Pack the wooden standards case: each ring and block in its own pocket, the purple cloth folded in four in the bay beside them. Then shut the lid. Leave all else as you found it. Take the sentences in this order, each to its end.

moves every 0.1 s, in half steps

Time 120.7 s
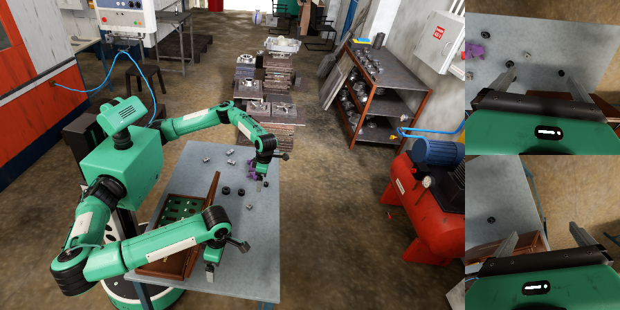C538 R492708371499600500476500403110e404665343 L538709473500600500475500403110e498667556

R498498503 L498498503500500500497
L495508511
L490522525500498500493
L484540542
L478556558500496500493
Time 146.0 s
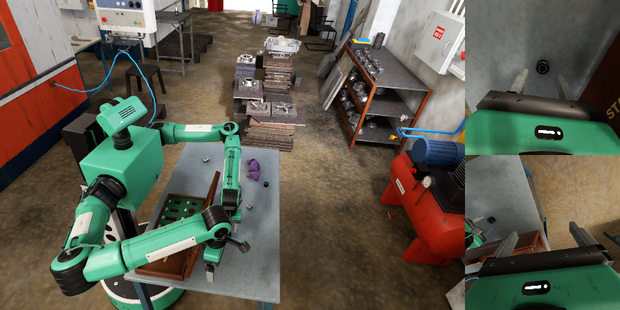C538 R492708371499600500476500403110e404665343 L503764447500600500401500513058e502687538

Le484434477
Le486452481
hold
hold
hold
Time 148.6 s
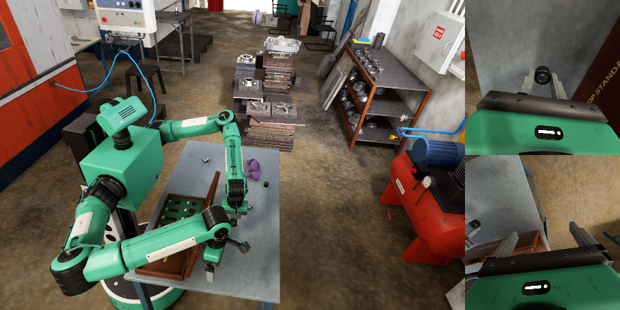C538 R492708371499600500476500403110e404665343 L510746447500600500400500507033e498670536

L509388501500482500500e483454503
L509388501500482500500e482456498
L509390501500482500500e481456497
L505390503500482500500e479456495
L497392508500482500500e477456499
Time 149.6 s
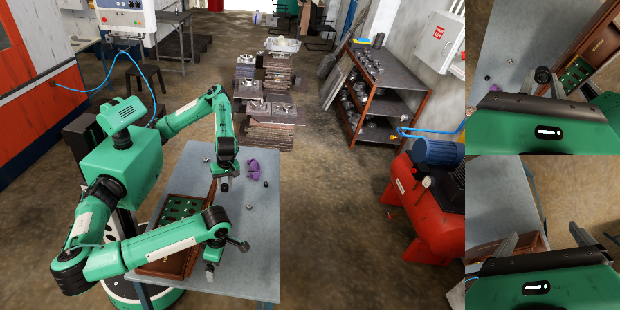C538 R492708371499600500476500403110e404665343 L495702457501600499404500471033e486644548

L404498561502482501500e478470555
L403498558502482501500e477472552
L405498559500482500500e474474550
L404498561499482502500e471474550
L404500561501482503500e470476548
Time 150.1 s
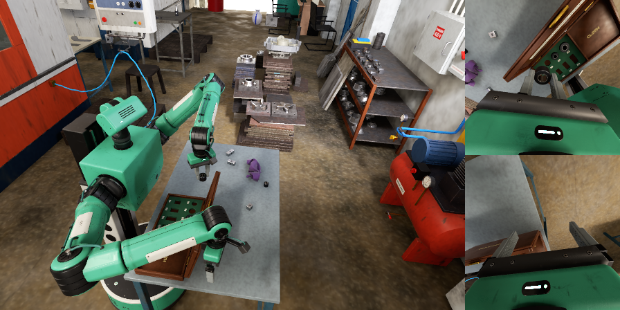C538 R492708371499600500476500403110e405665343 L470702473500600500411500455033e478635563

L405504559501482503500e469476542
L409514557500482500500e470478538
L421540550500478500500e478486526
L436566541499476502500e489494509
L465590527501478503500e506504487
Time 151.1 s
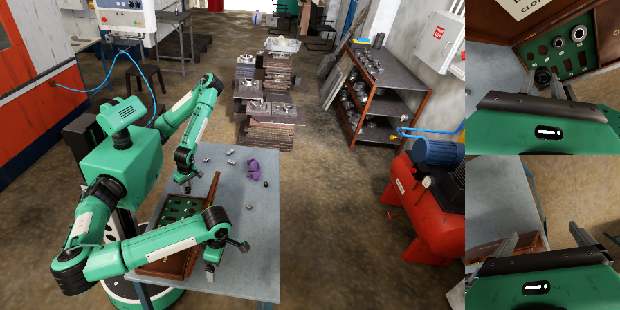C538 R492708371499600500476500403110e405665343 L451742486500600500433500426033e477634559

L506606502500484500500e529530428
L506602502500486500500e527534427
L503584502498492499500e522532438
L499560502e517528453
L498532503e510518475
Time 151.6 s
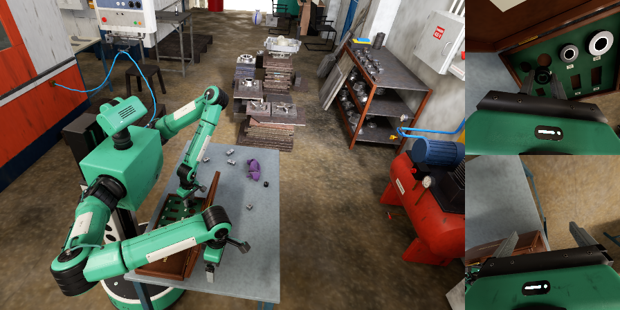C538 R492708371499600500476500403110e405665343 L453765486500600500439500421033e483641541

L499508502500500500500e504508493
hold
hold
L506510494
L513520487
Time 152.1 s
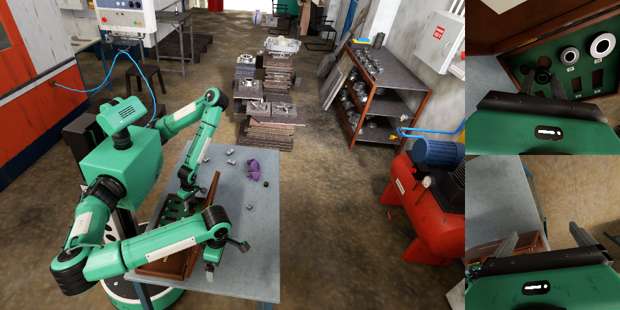C538 R492708371499600500476500403110e405665343 L454767485500600500439500421033e484643540

L513522487
L510518492
L506516499
L503512499
L502512501
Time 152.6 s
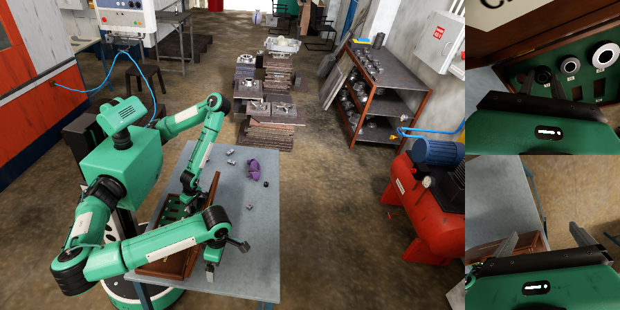C538 R492708371499600500476500403110e405665343 L456771483500600500439500421033e486647536

L499514502
L499510502
L499506502500500500510
L499504502500500500506
hold
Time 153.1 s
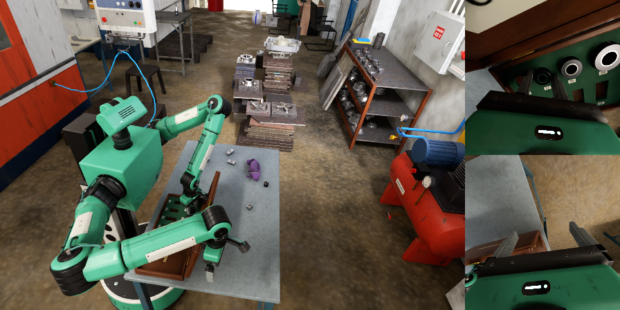C538 R492708371499600500476500403110e405665343 L456773483500600500439500421039e487649535

hold
L498496503
L498476503e493484514
L499452504e486470532
L500434514500494500500
L502432526501488503500
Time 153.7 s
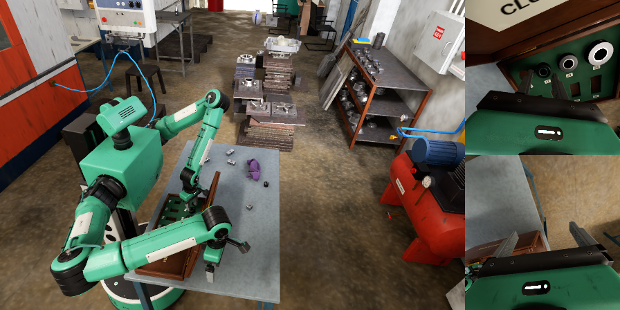C538 R492708371499600500476500403110e405665343 L456765484500600500440500420039e484643541

L504452534504478505500
L503476538506468509500
L501492542505464511500
L503496545505464511503e500502550
L504498548503464509500e503510557
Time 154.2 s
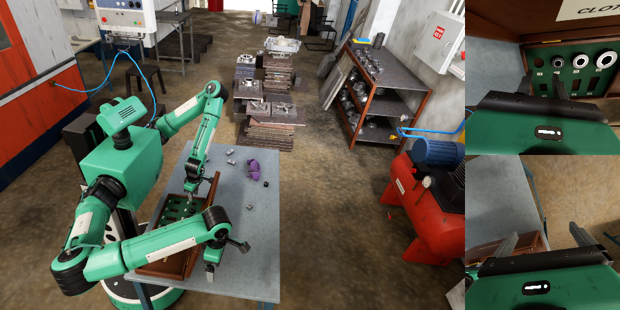C538 R492708371499600500476500403110e405665343 L457758493492600503464500407042e483641557

L502498547503462509500e515534578
L501498549502462511500e524558598
L504500548502464511500e520568603
L504500548502464511500e514572605
L502500547501464510503e504576606
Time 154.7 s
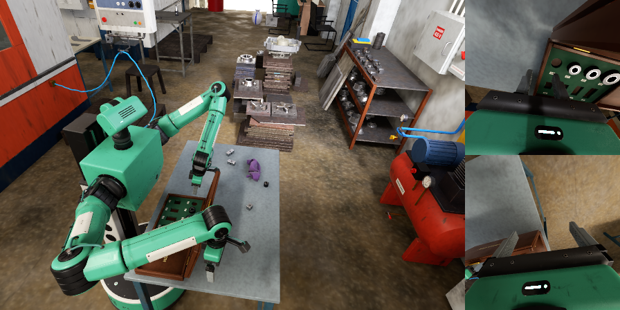C538 R492708371499600500476500403110e405665343 L459758506481598500497500400042e487654581

L503498545501464510500e494576609
L503498545501464510500e483568601
L504498544498464511500e470566598
L504498544498462511500e462558593
L505498542498462511500e456552586
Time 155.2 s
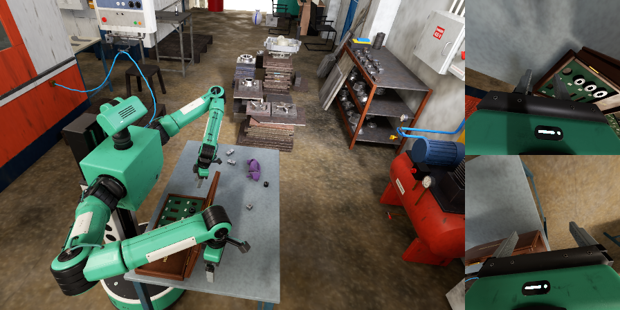C538 R492708372499600500476500403110e405665343 L460758517473596491531500405045e481672609

L507498541496464509500e450556582
L510500536494464508500e446554577
L514500533494464508503e445540564
L518498527494464508500
L523496523494466508500e452536547
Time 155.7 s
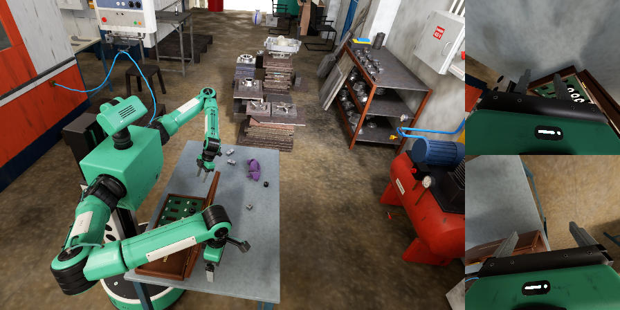C538 R492708372499600500476500403110e405665343 L463758526470592476561499421048e466684628

L540498527496472507500e459542535
L563500528497480505500
L587500517
L603498501
L608500486
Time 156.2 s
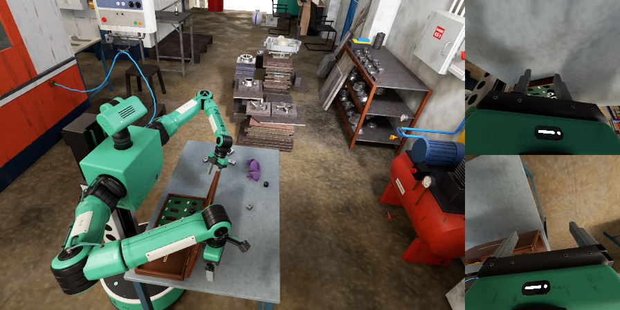C538 R492708372499600500476500403110e405665343 L482758531470590469572500431048e463689632

L607500478e560478446
L605500469
L603500458
L596502444
L590502435
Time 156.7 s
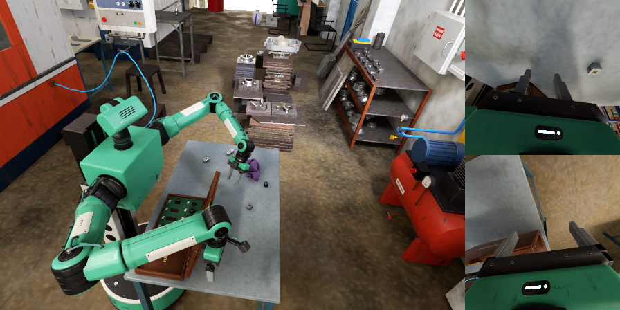C538 R492708372499600500476500403110e405665343 L510758521470590470572501431048e480686615

L584502429e565496411
L580502424e561496406
L577502421e556504403
L572506425e549514405
L551522442e536520425
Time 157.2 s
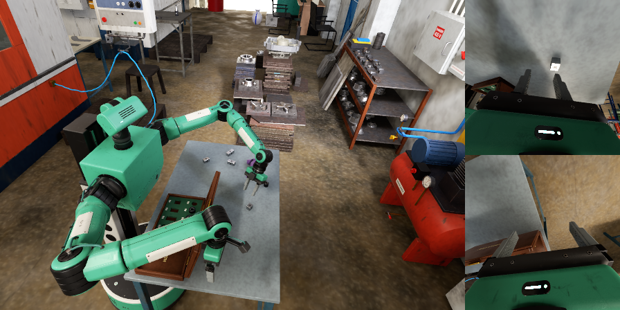C538 R492708371499600500476500403110e404665343 L532759502470590470572501431048e495686591

L525534463
L506524484
L499508497
hold
hold
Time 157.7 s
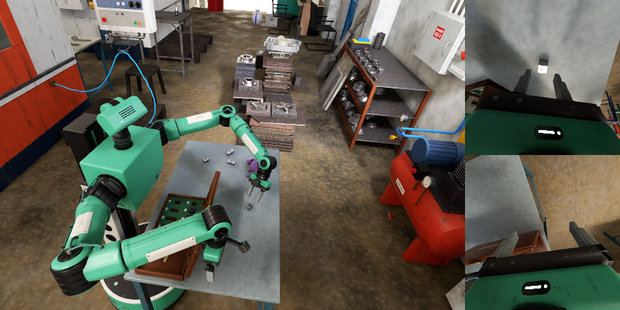C538 R492708372499600500476500403110e404665343 L536764497470591470572500431048e497689585

hold
hold
L492518494500494500500
L483536489500490500492
L480546487500492500500
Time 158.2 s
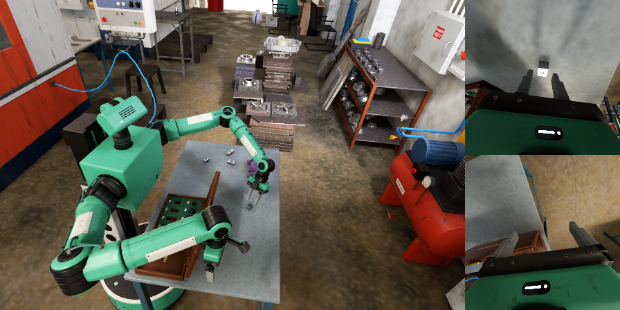C538 R492708371499600500476500403110e404665343 L534769495472591468575500434040e498691585

L483540486
L488528489
L493514496
hold
L499498502500500500497
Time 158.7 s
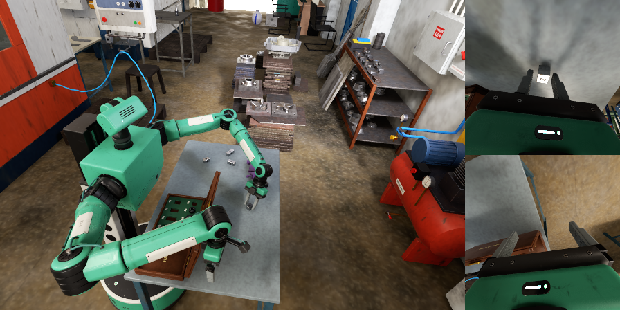C538 R492708371499600500476500403110e404665343 L532774493472591468575500434039e498694584

L499498502500500500477
hold
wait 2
L499494502500500500492
L501476506e499484497
L503454509
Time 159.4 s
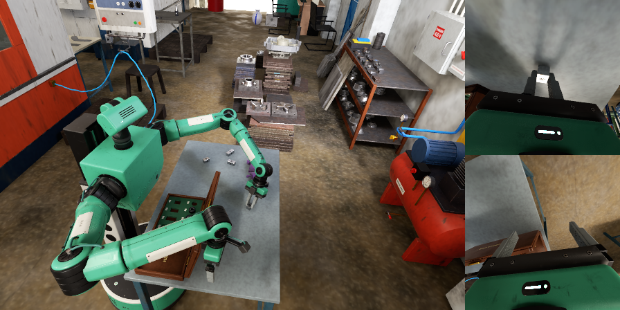C538 R492708371499600500476500403110e404665343 L532773493472591468575501434023e498693584

L498428521
L483416532500504500500
L456432548500514500500
L428460560500524500500e470480559
L415484566499528502500e466486561
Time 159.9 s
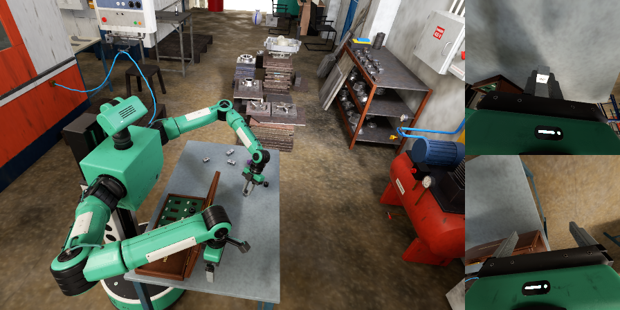C538 R492708371499600500476500403110e404665343 L524757503470591471569500428023e492685596

L409492564499528502500
L405496559500526500500
L402496552500526500500
L398498545502526501500e468502548
L396498536501526503500e472500539
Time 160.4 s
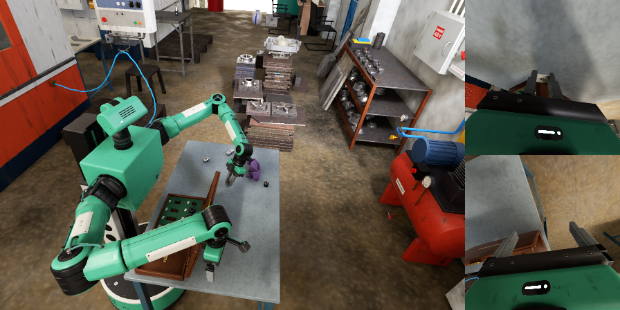C538 R492708372499600500476500403110e404665343 L499756518464591479550500414023e482684612

L393498530499528502500e476500529
L392498521499528502500e480502523
L392498514500526500500e488500511
L391498509502526501500e496498507
L391498494502528501500e514496483
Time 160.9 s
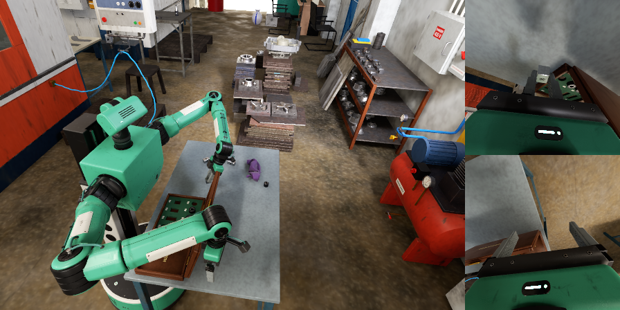C538 R492708372499600500476500403110e405665343 L471756523460591488528500404023e477684618

L396498476500528500500e531490461
L404498457499528502500e549484434
L411498443499528502500e562480407
L420498432499526502500e567480386
L425498425499524502500
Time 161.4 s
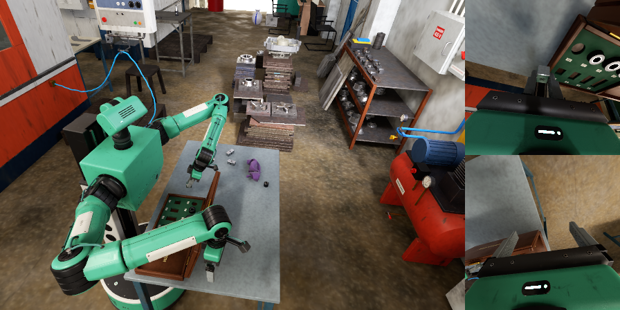C538 R492708372499600500476500403110e405665343 L447756511458591499503500400023e490679598

L429506426499526502500
L436520430499524502500
L457534452498514499500
L481540478498506499500
L494528494
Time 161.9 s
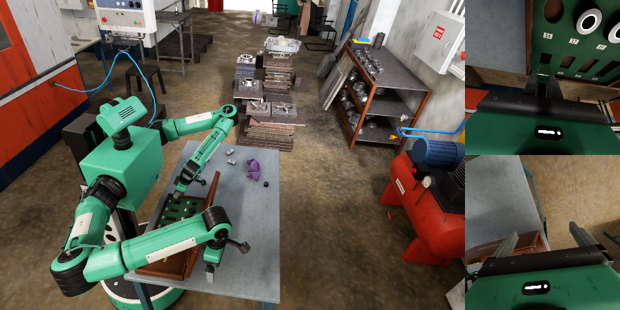C538 R492708371499600500476500403110e405665343 L434763497459591506486500401023e500681570

hold
L500500500
hold
hold
hold
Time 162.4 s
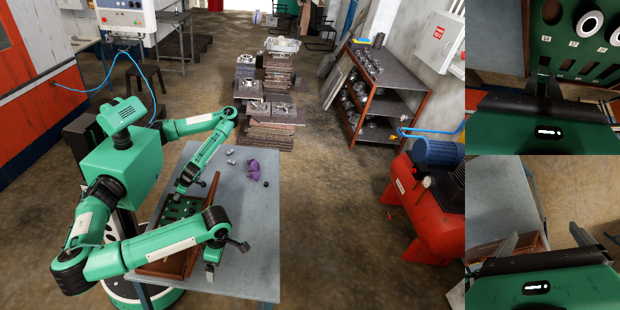C538 R492708371499600500476500403110e404665343 L434764497458591506486500401023e501682569

hold
L500500500
hold
L499498502
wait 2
L499510502
L499522502
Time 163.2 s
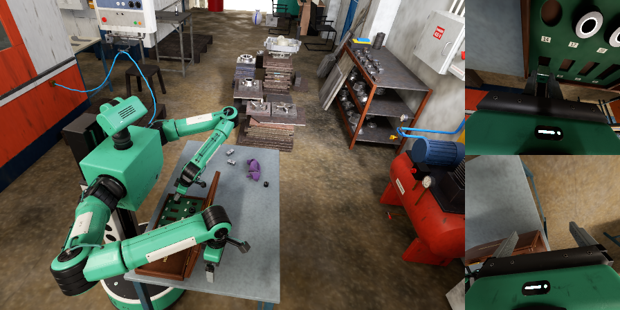C538 R492708371499600500476500403110e405665343 L434765497458591506486500401023e501683569

L499524502
L501520503e502508494
L501514503
L499512502
L498512503
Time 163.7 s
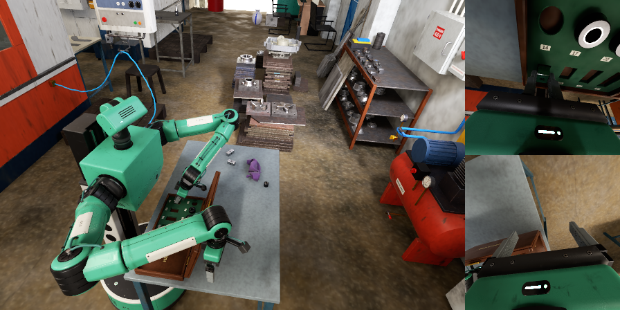C538 R492708371499600500476500403110e405665343 L435770497458591506486500401023e501686567

L498514503
L499512502
L499508502500498500510
L499504502500498500506
L497500501
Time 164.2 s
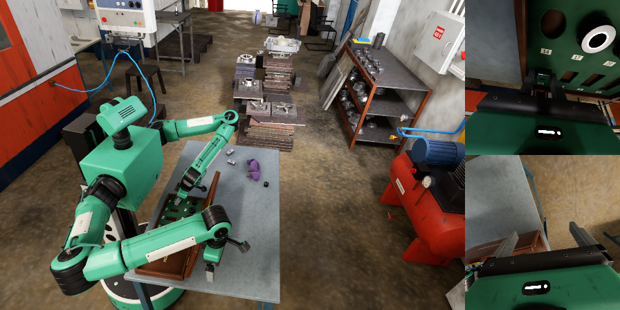C538 R492708372499600500476500403110e405665343 L435773497458591505487500401032e502687567

L497482501
L501458503
L513434513499500497500
L528426526498500492508
L554448546498500482500
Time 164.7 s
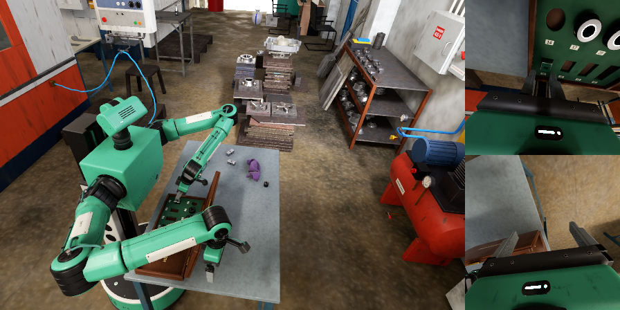C538 R492708371499600500476500403110e405665343 L438761499461592505487500401037e499679574

L577478561497500472506e461460594
L586496570497502469500e456474598
L590500570497502469506e451488602
L591502569497500469500e448496600
L595502564497500469500
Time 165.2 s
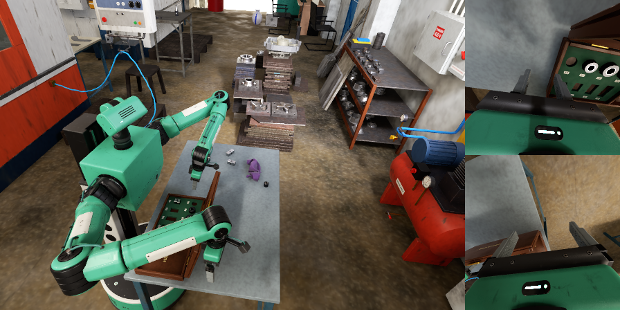C538 R492708371499600500476500403110e405665343 L460758516486599501487500401049e486674601

L599502554498500474500
L603502547498500482500
L604502539499500490500
L604500529501500496503e486508517
L604500521e498504503
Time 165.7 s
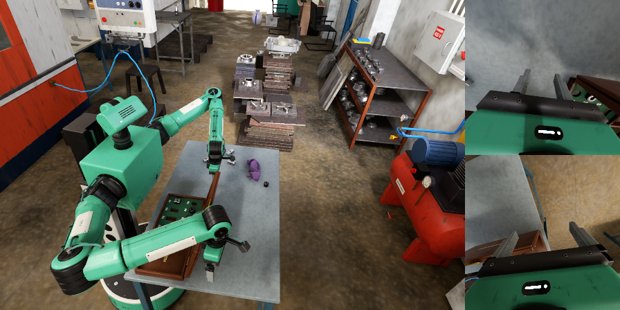C538 R492708372499600500476500403110e405665343 L487758527499600499487499401052e477677616

L606500518e505506496
L604500517e512506486
L605500515e516506484
L605500515e519504479
L605500515e522504474
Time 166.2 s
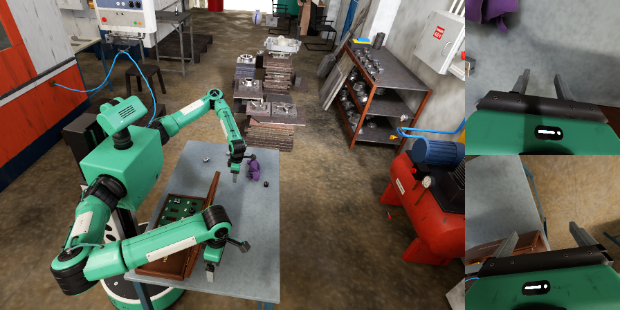C538 R492708372499600500476500403110e405665343 L515759531499600500487499401052e479679614

L604500517501500498500e526504469
L603500516e528508466
L605498515e530510462
L603500516e531510458
L603502516e535514451
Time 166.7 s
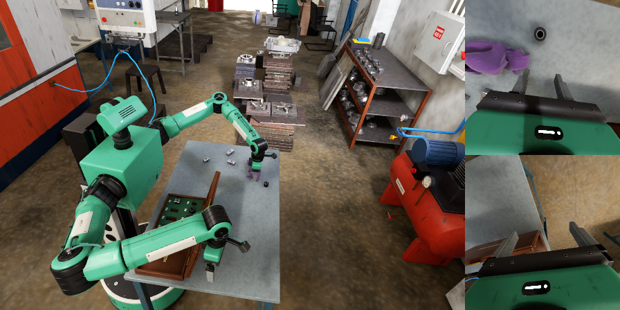C538 R492708372499600500476500403110e404665343 L543759535499600500487500401052e486680605

L596506514e533516450
L570518511
L539530507
L512524503
L502508501
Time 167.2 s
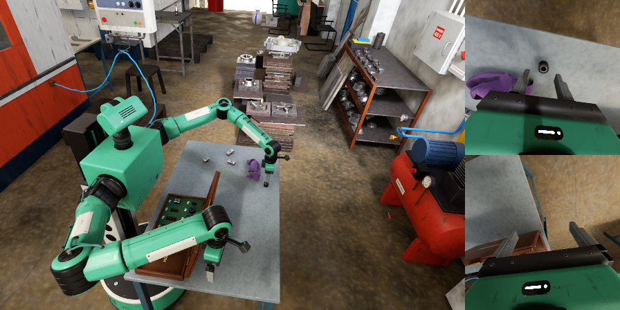C538 R492708372499600500476500403110e404665343 L559764538499600500487500401052e491685597

hold
hold
hold
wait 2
L496498499
hold
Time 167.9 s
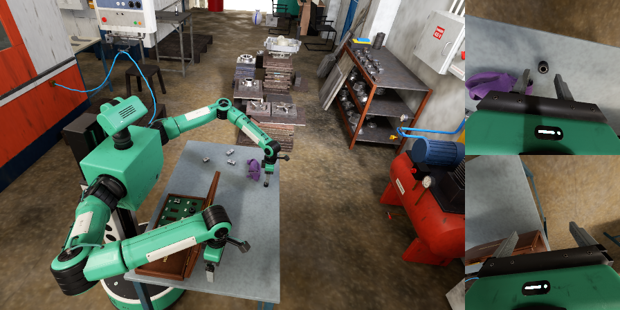C538 R492708372499600500476500403110e404665343 L559764538500600500486500401052e491685597

hold
hold
L498520499
L498542499500500500491
L497550501
L499544502500500500493
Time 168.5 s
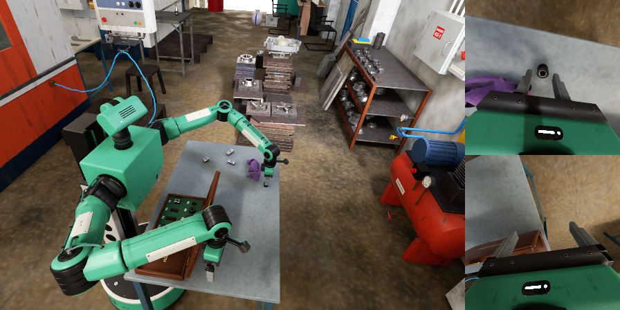C538 R492708372499600500476500403110e404665343 L559771537500600500487500401043e493688596

L497530501
L497516501e504502491
Le502498494
hold
hold
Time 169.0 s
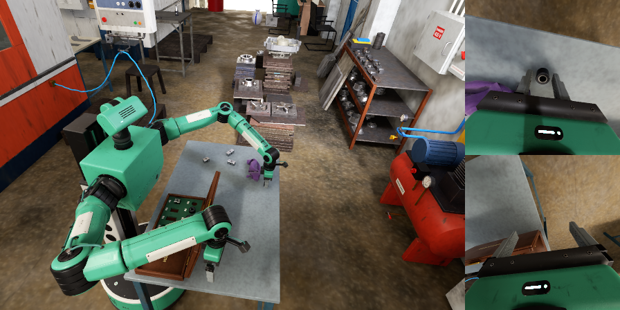C538 R492708372499600500476500403110e404665343 L559775537500600500487500401042e493690596

L497498501500500500479
hold
hold
hold
L500494500500500500493
L500474500
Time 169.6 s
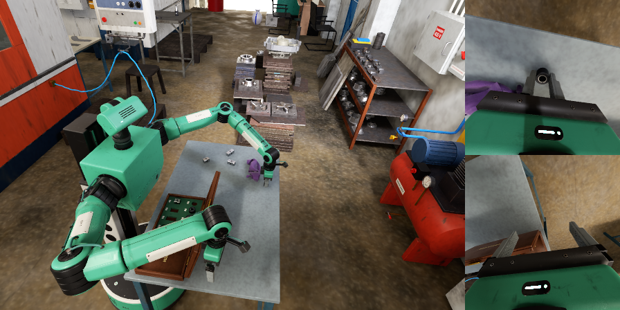C538 R492708372499600500476500403110e404665343 L559775537499600500487500401027e493690596

L500446500
L499414502
L500392500e492458502
L503384499e491450496
L506384499e492450490
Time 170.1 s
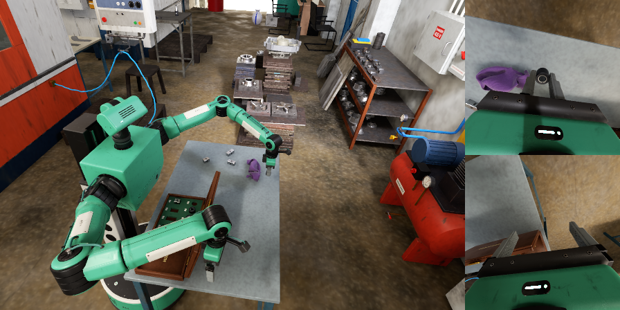C538 R492708372499600500476500403110e404665343 L560750537500600500487500401027e490680597

L508384498
L510384499
L510384499
L508386498e494456477
L498386496e491452477
